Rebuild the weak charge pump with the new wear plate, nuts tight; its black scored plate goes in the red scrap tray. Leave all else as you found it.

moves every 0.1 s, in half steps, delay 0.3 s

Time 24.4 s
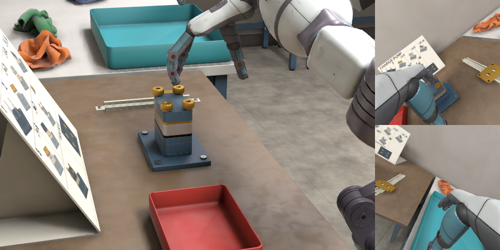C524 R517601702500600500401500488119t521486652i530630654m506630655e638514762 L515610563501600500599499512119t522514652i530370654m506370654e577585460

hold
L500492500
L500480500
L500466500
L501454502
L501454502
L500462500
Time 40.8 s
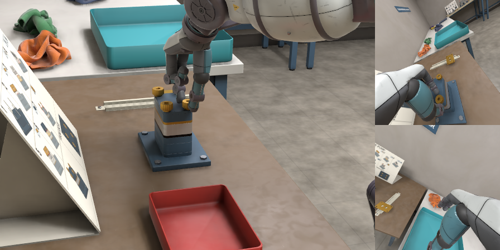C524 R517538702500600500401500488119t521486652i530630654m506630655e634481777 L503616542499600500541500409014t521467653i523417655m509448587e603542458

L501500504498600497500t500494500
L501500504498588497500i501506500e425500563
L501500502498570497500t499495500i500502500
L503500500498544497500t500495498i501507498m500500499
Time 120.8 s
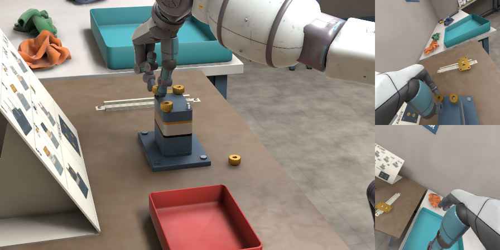C524 R517538702500600500401500488119t521486652i530630654m506630655e634481778 L488615560501600500575499434007t521462653i524424655m509445579e600582481

L500496503
L500494503
L500494503
hold
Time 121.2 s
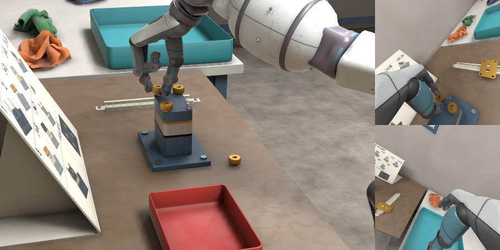C524 R517538702500600500401500488119t521486652i530630654m506630655e634481777 L488615559500600500594500465007t521462653i524424655m509445579e602586483

L501496502t503486496i502513496m500499499
Lt503484496i502515496
hold
Lt503490497i501510497m500500499
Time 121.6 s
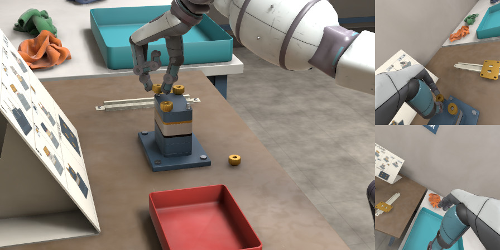C524 R517538702500600500401500488119t521486652i530630654m506630655e634481777 L488615559500600500594500465007t521462653i524424655m509445579e602586483

L500496500t503494499i501506498
L500488500
L501476502
L505468504500502500500t501493498m500500501
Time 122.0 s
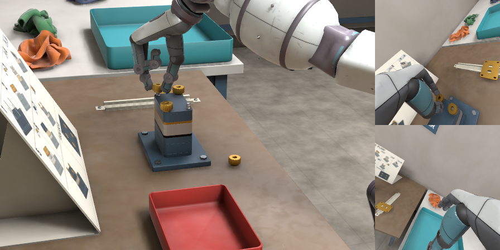C524 R517538702500600500401500488119t521486652i530630654m506630655e634481777 L488614560500600500594500465008t521462653i523423655m509444578e602586483

L520470512500514500500
L537476525500528500500
L554486537500538500500t499493498i501508498
L566494545499540498500t499491498i501510497
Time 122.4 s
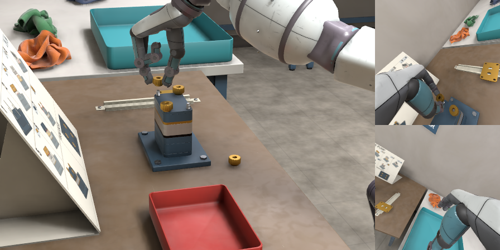C524 R517538702500600500401500488119t521486652i530630654m506630655e634481777 L489609560500600500593500463009t523463653i523423655m509444578e601584482

L575500551500540497500t500489498i502511497
L577506554502540499500t501488497i502513496
L570532547502540499500t501486496i502514496
L555560538500540497500t501485495i502516495
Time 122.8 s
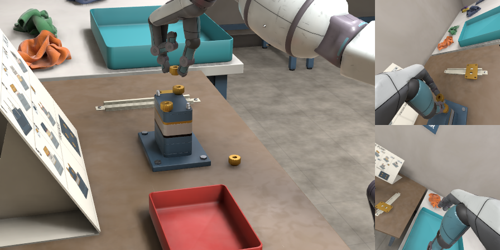C524 R517538702500600500401500488119t521486652i530630654m506630655e634481777 L498607567499600499583500444008t523462653i523423655m509444579e603583480

L536582523500540497500
L521594514502540499500
L515594509502540499500t501486496
L512586509502540499500
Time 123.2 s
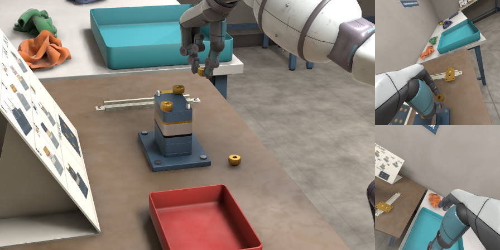C524 R517538702500600500401500488119t521486652i530630654m506630655e634481777 L512612576499600499564500423007t523461653i523423655m509444579e607585479

L506572505502540499500
L505564504500540497500
L500550500499538498500
L500540500500536500500
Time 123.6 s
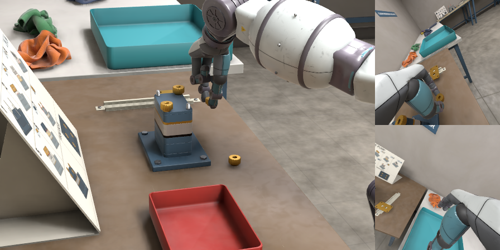C524 R517538702500600500401500488119t521486652i530630654m506630655e634481777 L516633579499600500536500407007t522461653i523423655m509444579e608589482

L500526500500524500500
L500514500500510500500
L500506500t500488497i502514496
Lt499493499i501509498
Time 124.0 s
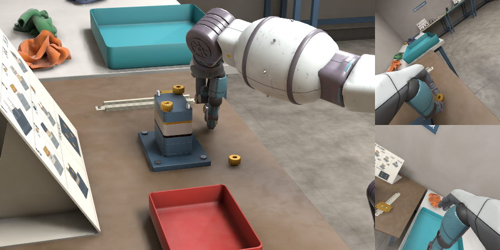C524 R517538702500600500401500488119t521486652i530630654m506630655e634481777 L517642579500600500512500401007t522461653i523423655m509444579e605590485

Lt499495499i501507498
hold
Lt501495499i501506499
L500500500t500498500i500502500
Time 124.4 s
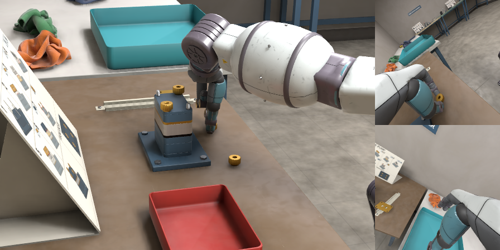C524 R517538702500600500401500488119t521486652i530630654m506630655e634481777 L517644579500600500508500400008t521463653i523423655m509444579e604590486

Lt501500500i500499500
L500500500t500500499
Li500499500
Lt500501500i500499500
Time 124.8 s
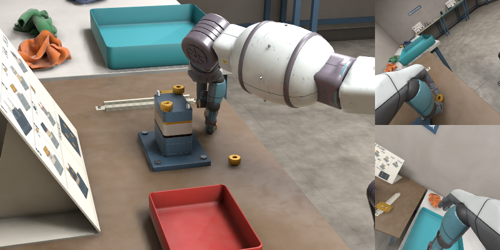C524 R517538702500600500401500488119t521486652i530630654m506630655e634481777 L517644579500600500508500400010t521464653i523423655m509444579e605590486

Lt500503500i499497500
Lt500506501i499492500m500500502
Lt500504500m500502508
Lt500502500i499496500m500500507
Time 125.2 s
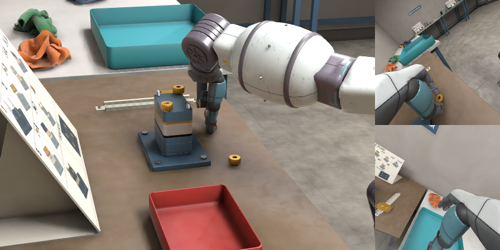C524 R517538702500600500401500488119t521486652i530630654m506630655e634481777 L517644579500600500508500400012t521465653i523421655m509444579e604590486

Lm500500508
Lt500499500i500501500m500500503
Lm500500503
Lm500500503
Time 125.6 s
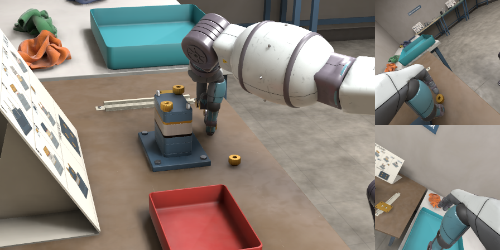C524 R517538702500600500401500488119t521486652i530630654m506630655e634481777 L517644579500600500508500400019t521469653i522414655m509445586e604590486

hold
L500498500m499500502
L500488500m499500502
L500474500500502500500
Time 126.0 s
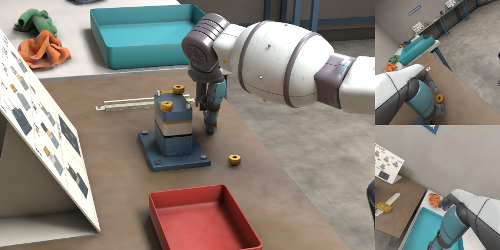C524 R517538702500600500401500488119t521486652i530630654m506630655e634481777 L517644579500600500508500400018t521469653i522415655m509445590e604590486

L499456498500510500500m500500501
L496442495500518500500
L488428481500524500500
L477420464499524498500
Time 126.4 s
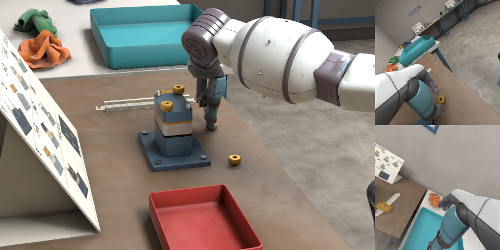C524 R517538702500600500401500488119t521486652i530630654m506630655e634481777 L517640579500600500507500400018t521469653i523415655m508445593e604590485

L469414450499524498500e459448489
L466412443500526497500e457444490
L462412438500526497500
L460416435499526498500
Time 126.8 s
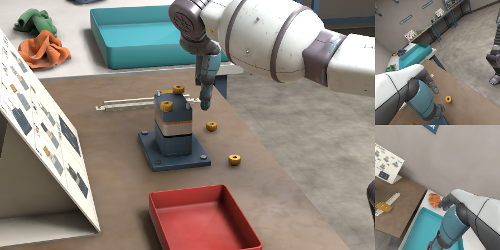C524 R517538702500600500401500488119t521486652i530630654m506630655e634481777 L513623572499600500488500401018t521469653i523415655m508445593e596581483

L454440424499524498500
L445466413499524498500
L446488410499524498500
L450498420499526498500
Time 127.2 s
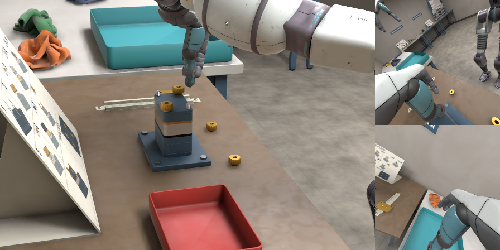C524 R517538702500600500401500488119t521486652i530630654m506630655e634481777 L506608561499600501472500404018t521469653i523415655m508445593e590573482

L462514438497526500500
L474526460497526500500
L487528480497524500500
L495524494498520501500
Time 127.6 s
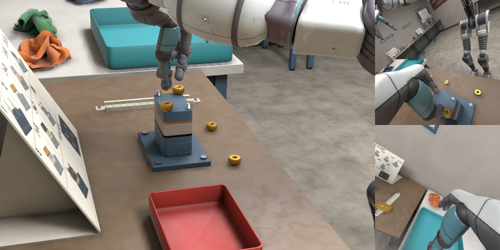C524 R517538702500600500401500488119t521486652i530630654m506630655e634481777 L494606543500600501454501411018t521469653i523415655m508445593e581564486

L499516498498514501500
L500510500497508500500
hold
hold
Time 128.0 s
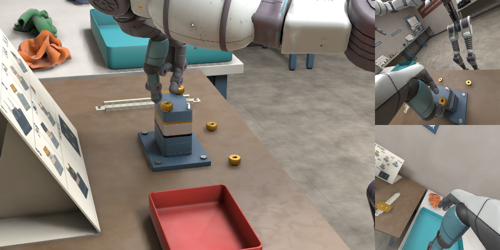C524 R517539702500600500401500488119t521486652i530630654m506630655e634481777 L493611540500600501442501419018t521469653i523415655m508445593e578564489

hold
hold
Le500486490
Le498468481
Le496456478
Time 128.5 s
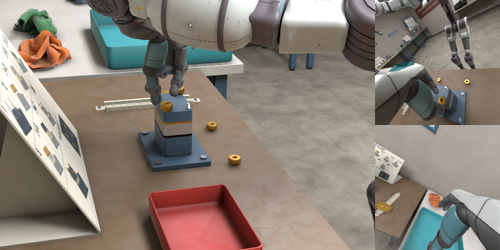C524 R517538702500600500401500488119t521486652i530630654m506630655e634481777 L493611540500600500440500420018t521469653i523415655m508445593e577564490

Le496450478
L500500500e494450479
Le494450482
Le493450485
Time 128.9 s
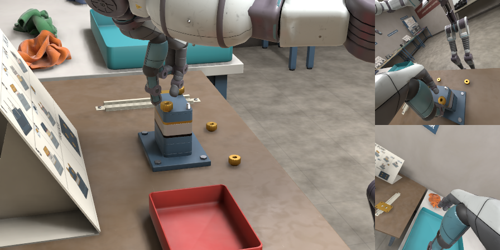C524 R517538702500600500401500488119t521486652i530630654m506630655e634481777 L493611540500600500441500420018t521469653i523415655m508445593e576556486

L500498500501500502500e495450486
Le491450489
Le491450492
Le491458495
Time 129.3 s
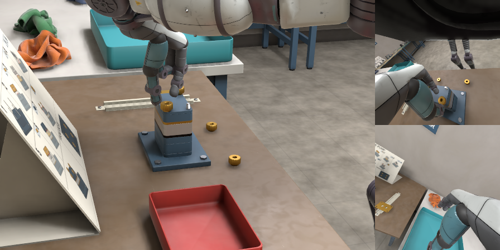C524 R517538702500600500401500488119t521486652i530630654m506630655e634481777 L493612540500600499441500420018t521469653i523415655m508445593e575545483

L499498498
hold
hold
hold
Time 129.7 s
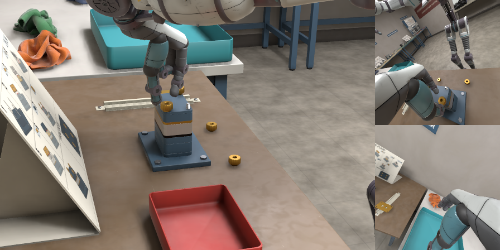C524 R517538702500600500401500488119t521486652i530630654m506630655e634481777 L493612540500600500440500420018t521469653i523415655m508445593e574537482

hold
L501508502
L504514502t500498500i500503500
L503518500t500495500i500506500
L502514499i501506500
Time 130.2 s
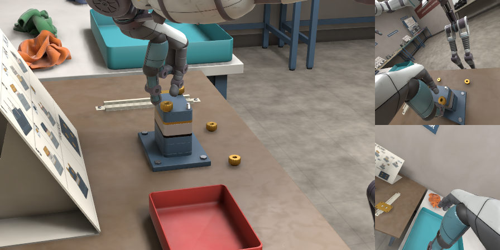C524 R517538702500600500401500488119t521486652i530630654m506630655e634481777 L493612540500600500441500420018t521469653i523415655m508445593e574538482

L500512500t500496500i501506500
L500508500t500496500i501506500
Lt500501500i500506500
L500504500500498500500t501495498i501506498m500500499
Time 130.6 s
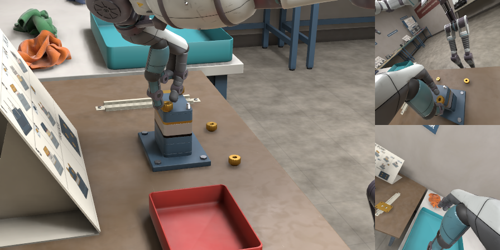C524 R517538702500600500401500488119t521486652i530630654m506630655e634481777 L493615540500600500440500420011t521465653i523420655m508445593e574539482

L500504500500482500500t501488497i502511496m500500496
L499504498500460500500t502482495i503515494e527500469
L500502497500436500500m500500496
L500502497501418502500m500500496e567496436
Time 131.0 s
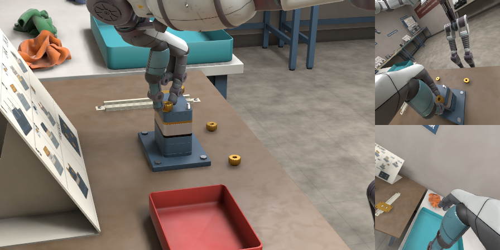C524 R517538702500600500401500488119t521486652i530630654m506630655e634481777 L493615540500600500441500419010t521465653i524424656m508445593e574540482

L500502497501406502500m500500496
L499500496504406502500t505484496m500500496e577486433
L502502496504412502500
L502500496502420503500m500500496e555464450
